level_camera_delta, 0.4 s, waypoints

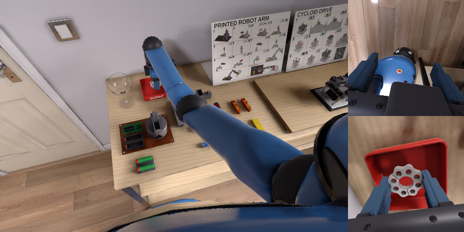R -93 636 617, -4 99 9, 25 10 -96, 54. L -547 746 -140, -1 100 0, -18 0 98, 94. Base. Head -15 57. Camera 1538, 0 84 55, 100 0 0

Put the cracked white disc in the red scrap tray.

R499520500500500500491 L500500500 B500500500
